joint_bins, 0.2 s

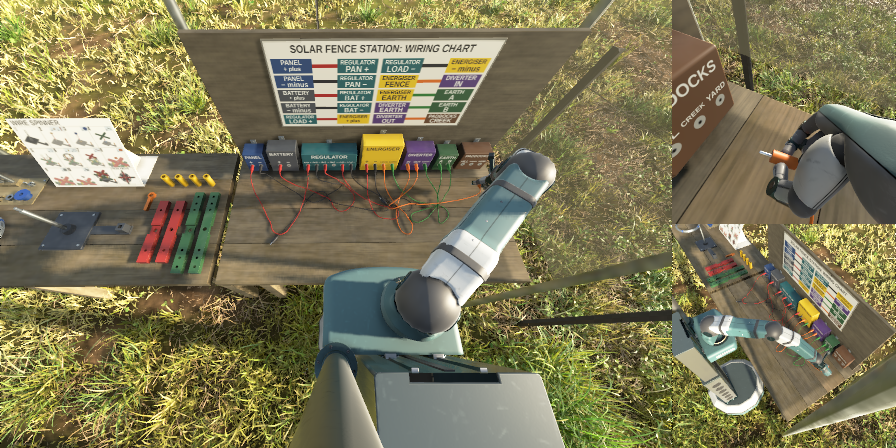R joints 43 73 65 13 59, 605 -457 66, 44 30 -85, 1 -94 -33, 2, tips 18 35 106, 18 58 107, 7 46 62. Torso joints 786. Base. Head 0 64. Camera 2 173 896, 44 0 -90, 0 -100 0

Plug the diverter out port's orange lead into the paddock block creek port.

127 130 124 130 128 0 128 128 128 128 128 128 128 128 128 128 142 128 128 128 128
